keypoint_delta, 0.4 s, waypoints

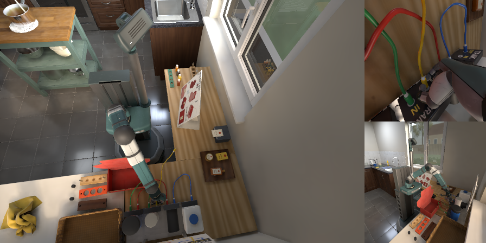R -96 1236 -11, -36 73 -58, 84 52 13, 5, tips 20 33 106, 18 61 107, 6 46 63. Base. Camera 2037, 6 89 44, 100 -6 0

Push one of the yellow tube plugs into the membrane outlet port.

R496503522504502500497498499t498503500i501498501m500498511 B500500500
